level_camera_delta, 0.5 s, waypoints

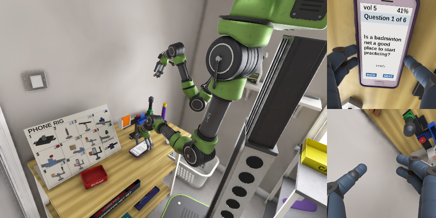R -8 335 1148, -40 90 17, 18 26 -95, 49, tips 0 -33 146, 12 32 147, -12 32 146. L -38 737 850, 1 100 -1, -79 1 61, 74, tips 0 46 145, 12 -46 146, -12 -45 147. Base. Camera 776, 6 47 88, 99 -13 0

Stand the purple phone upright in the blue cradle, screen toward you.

R500500500500500500501t500500499i500499500m500500500 L517464503513460459485t500484499i500513499m500513499 B500500500
